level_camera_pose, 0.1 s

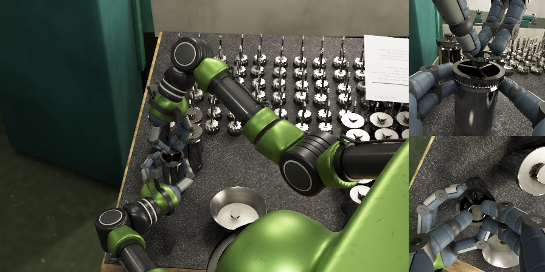R -92 1010 1063, 1 100 1, 81 -1 58, 10, tips 0 -14 145, 12 13 146, -12 13 146. L -93 1059 1056, 19 1 98, 98 0 -19, 45, tips 0 31 145, 12 -32 146, -12 -30 146. Camera 1157, -1 68 73, 100 1 0
R477753516501600501581499558010t500500500i500500500m500500500 L477765514519501598598500481045t500500500i500500500m500500500

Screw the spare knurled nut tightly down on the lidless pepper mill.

R477754516500600500556500583009m500499500 L477766514519502598598500481030t500473492i500524494m500523493
